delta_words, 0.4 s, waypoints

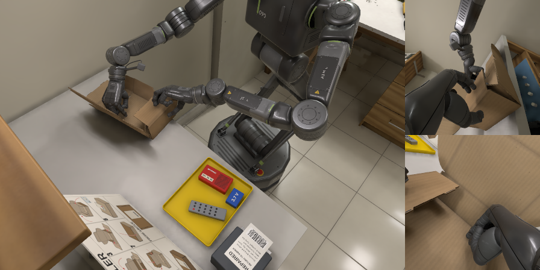R -298 820 686, 13 98 -16, -31 -11 -94, 0, tips 21 44 80, 18 45 123, 6 44 74, -10 40 66, -22 39 60. L -135 753 661, -61 76 -22, 74 46 -49, 47, tips 15 -16 124, 23 -79 125, 7 -78 125, -10 -40 66, -21 -39 60. Base. Camera 1664, 1 81 58, 100 -1 0

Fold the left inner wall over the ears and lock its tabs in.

R right 8 up 48 away 14 tipaway 1t500501500i498508503m500499499r500500500l500500500 L left 3 down 3 near 2 tipaway 0 close 1t500501500i501501500m500500500r500500500l500500500 B500500500
